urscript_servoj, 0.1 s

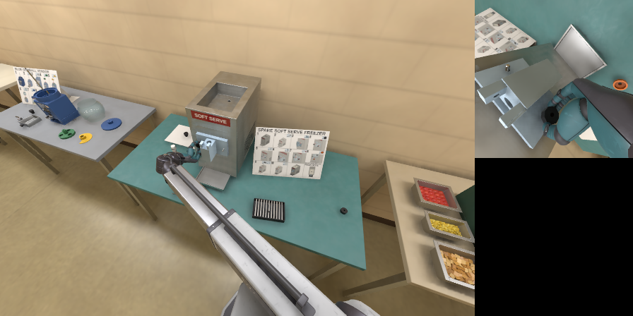R joints -63 79 288 -64 -67 -106, 605 645 267, 99 5 14, 15 -23 -96, 29, tips 14 24 122, 24 67 123, 6 67 122, -9 31 77, -18 32 69. Torso joints 704. Base. Head 21 48. Camera 26 202 961, 62 24 -75, 36 -93 0
servoj([-1.1015, 1.3875, 0.288, -1.1164, -1.1710, -1.8414])
rq_move(176)
set_thumb([0.014, 0.024, 0.122])
set_index([0.024, 0.067, 0.123])
set_middle([0.006, 0.067, 0.122])
set_ring([-0.009, 0.031, 0.077])
set_little([-0.018, 0.032, 0.069])
set_torso([0.704])
set_base([0.000, 0.000, 0.0000])
set_head([0.3700, 0.8456])

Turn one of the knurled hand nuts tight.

servoj([-1.0877, 1.3916, 0.265, -1.0856, -1.0115, -1.5906])
rq_move(220)
set_thumb([0.016, 0.038, 0.119])
set_index([0.023, 0.062, 0.122])
set_middle([0.006, 0.062, 0.120])
set_ring([-0.009, 0.030, 0.074])
set_little([-0.016, 0.031, 0.066])
